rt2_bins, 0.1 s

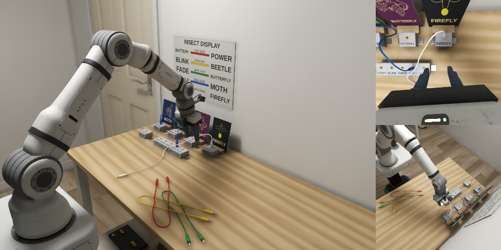R 713 62 933, 24 1 -97, 1 -100 0, 46. Base. Camera -136 -766 1465, 65 66 -37, 71 -71 -1

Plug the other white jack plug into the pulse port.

0 112 134 131 128 152 125 80 128 128 128
